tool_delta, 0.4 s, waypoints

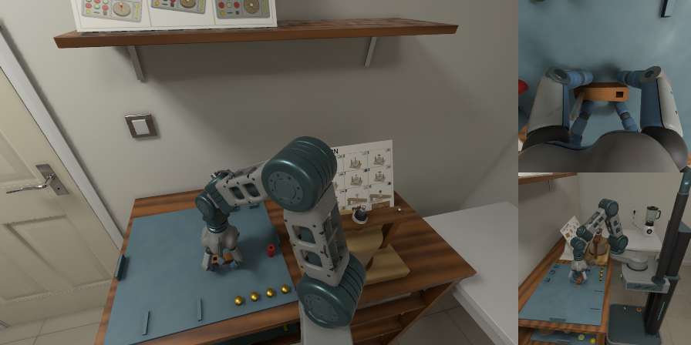R -116 676 419, 0 100 0, -83 0 56, 62, tips 0 -41 158, 41 0 157, 0 41 157, -41 0 157. Base. Head -13 38. Camera 709, 0 62 79, 100 0 0

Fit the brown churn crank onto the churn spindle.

R502503503500500501500t500499500i500500500m500500500r499500500 B500500500 E501500
